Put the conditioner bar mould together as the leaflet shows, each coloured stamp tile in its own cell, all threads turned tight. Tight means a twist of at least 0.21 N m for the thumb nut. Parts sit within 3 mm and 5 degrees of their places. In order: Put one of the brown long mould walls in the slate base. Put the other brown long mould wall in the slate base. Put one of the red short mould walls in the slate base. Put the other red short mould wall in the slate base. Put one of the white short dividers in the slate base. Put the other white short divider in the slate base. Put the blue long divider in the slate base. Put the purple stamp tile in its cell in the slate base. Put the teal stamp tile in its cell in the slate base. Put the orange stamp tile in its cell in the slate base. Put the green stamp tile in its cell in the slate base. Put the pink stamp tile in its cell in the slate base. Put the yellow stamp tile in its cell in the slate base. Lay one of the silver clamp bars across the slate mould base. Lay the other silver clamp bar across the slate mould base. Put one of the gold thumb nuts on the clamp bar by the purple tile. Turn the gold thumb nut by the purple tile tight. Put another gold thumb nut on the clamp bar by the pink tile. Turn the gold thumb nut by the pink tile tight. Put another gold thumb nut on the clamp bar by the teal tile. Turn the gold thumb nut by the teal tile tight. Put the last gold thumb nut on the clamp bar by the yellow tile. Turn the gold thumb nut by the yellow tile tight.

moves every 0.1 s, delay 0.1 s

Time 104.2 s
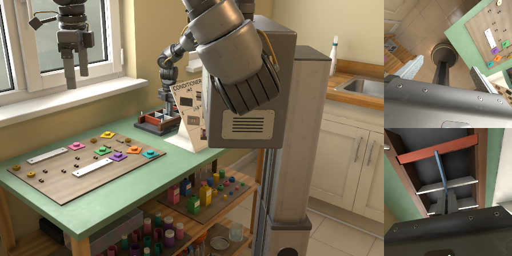C523 R475665678500600500577500437003e509558640 L429565471500600500499500600110e474469426

R500501499
hold
hold
R500500500500500500510
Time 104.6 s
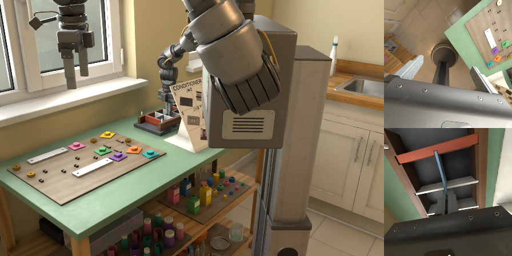C523 R475665678500600501577500437003e509558640 L429565471500600500499500600110e474469426

hold
hold
hold
hold
R500495500
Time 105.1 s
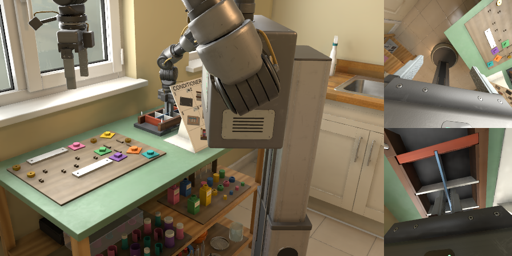C523 R475665678500600501577500437013e509558640 L429565471500600500499500600110e474469426

R500489499
R499482498
R496477495
R489479486
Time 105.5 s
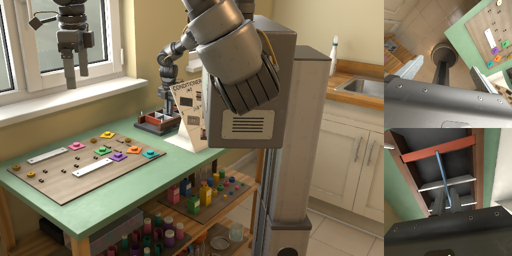C523 R475661678500600501577500437013e511556640 L429565472500600500499500600110e474469426

R481485475499499500526
R471493465
R464498457500499500500
R462502452500498500500
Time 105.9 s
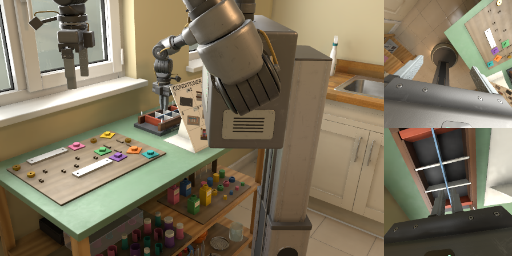C523 R467654668500600500578500437021e513553641 L429565471500600500499500600110e474469426

R461503450
R463503448499499500500
R466502447499498500500
R469503445500498500500e470505493
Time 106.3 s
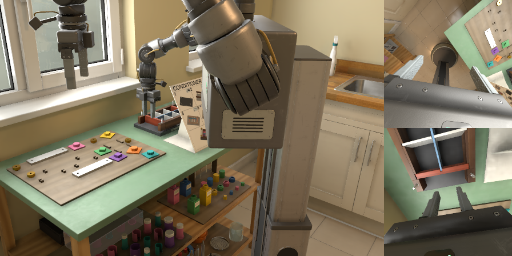C523 R451655645500600500579500439039e504556639 L429565471500600500499500600110e474469426

R471503444500498500500
R474503442
R479504441500498500500
R481503439
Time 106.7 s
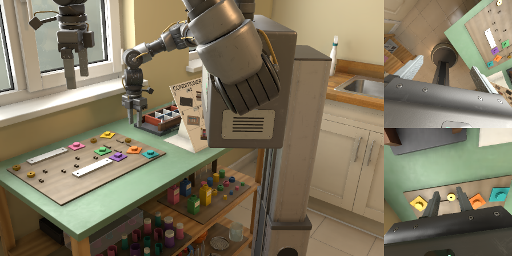C523 R439656620500600501581500441039e491559635 L429565471500600500499500600110e474469426

R484503440499499500500
R486503441499498499500
R487504445e464509478
R488506453500499500500e468507479
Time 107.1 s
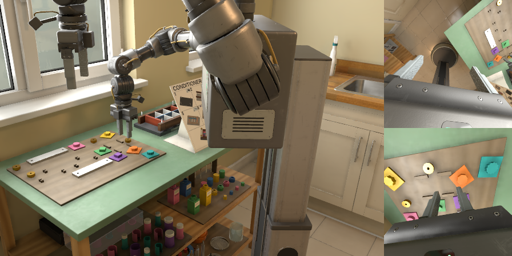C523 R432658594500600500582500443039e476564627 L429565471500600500499500600110e474469426

R491507464500499500500
R495508477
R498507489
R500504496
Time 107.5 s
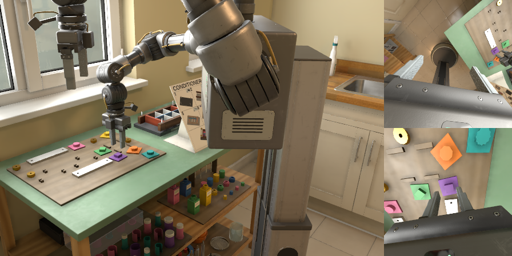C523 R429661577500600501583500444039e465567618 L428565471500600500499500600110e474469426

R500502499
hold
hold
R500504500500499501500
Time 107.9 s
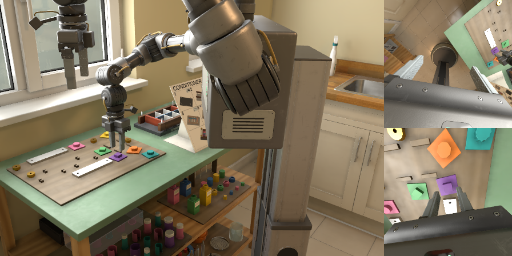C523 R429662576500600500583500444039e464568618 L429565472500600500499500600110e474469426

R500510501
R500516501
R500518500
R500514500
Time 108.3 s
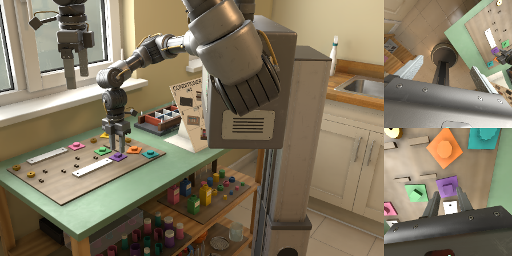C523 R429666577500600500584500445039e465571617 L429565471500600500499500600110e474469426

R500508500
hold
hold
R500500500499500500461
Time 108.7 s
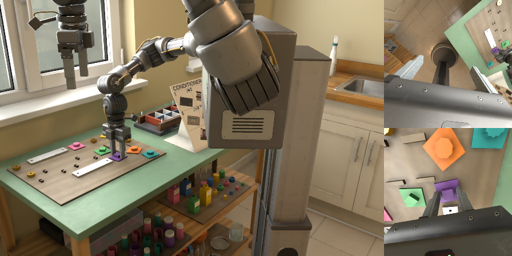C523 R429671577500600500584500445039e465573616 L429565471500600500499500600110e474469426

hold
hold
hold
hold
